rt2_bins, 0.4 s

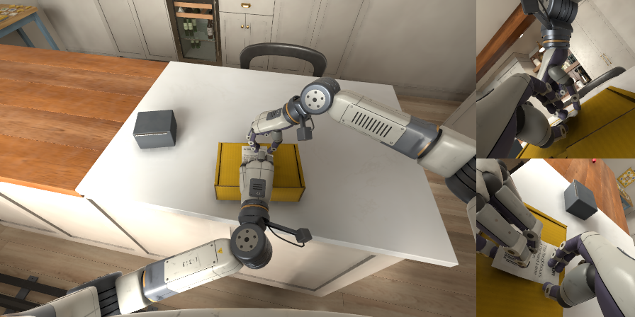R 551 -73 95, 1 1 -100, 27 96 1, 23, tips 15 27 124, 23 66 125, 6 65 125, -10 40 66, -22 39 60. L 475 -66 108, 79 -9 -60, -60 7 -80, 23, tips 15 -28 125, 23 -66 125, 6 -65 125, -10 -40 66, -21 -39 59. Base. Head 0 52. Camera 123 0 592, 62 0 -79, 0 -100 0

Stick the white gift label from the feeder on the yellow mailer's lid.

0 126 132 135 128 128 136 178 128 128 128 128 128 128 128 129 128 128 128 128 128 128 128 128 128 128 128 128 128 194 128 128 128 128 128 128 128 128 128 128 128 128 128 128 128 128 128 128 128 128
